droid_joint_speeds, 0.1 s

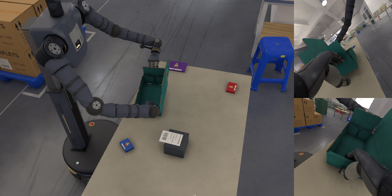R joints 42 24 -59 51 103 -73 -76, 482 -118 21, -33 15 -93, 6 99 14, 4, tips 19 38 123, 21 57 124, 4 58 123, -12 58 119, -28 57 109. L joints 26 33 -29 65 113 -81 -97, 481 171 100, -4 -56 -83, 2 83 -56, 61, tips 15 -10 125, 21 -84 126, 4 -86 126, -12 -85 121, -28 -87 109. Torso joints 821. Base. Camera 734 -1204 1264, -15 69 -71, 99 14 -7

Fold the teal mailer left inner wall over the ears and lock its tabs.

[0.00, 0.00, 0.00, 0.00, 0.00, 0.00, 0.00, 1.00, 0.000, 0.000, 0.000, 0.000, 0.000, 0.000, 0.000, 0.000, 0.000, 0.000, 0.000, 0.000, 0.000, 0.000, 0.000, 0.00, -0.01, 0.00, -0.01, -0.01, 0.01, -0.01, 0.36, 0.000, 0.000, 0.000, 0.000, 0.000, 0.000, 0.002, 0.016, -0.011, 0.000, 0.000, 0.000, 0.000, 0.000, 0.000, 0.000, 0.000, 0.000, 0.00]
